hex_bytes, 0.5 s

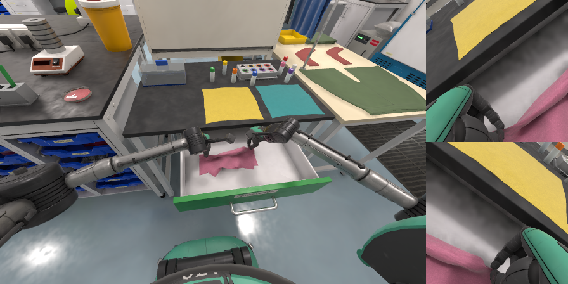R 179 508 379, -8 99 -7, -18 6 98, 0, tips 12 43 123, 16 56 125, 6 45 63, -10 43 56, -22 42 51. L -14 507 337, 11 99 -7, 8 -8 -99, 0, tips 11 -41 123, 17 -53 124, 6 -45 63, -10 -43 56, -22 -42 50. Base. Head -8 42. Camera 1249, 2 78 62, 100 -2 0

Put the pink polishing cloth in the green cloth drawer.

7F081688A7737E77F2FFF8008008008008008008008008008008008008008008007EA7EC87B88E7F180EFFF800800800800800800800800800800800800800800800800800800800800
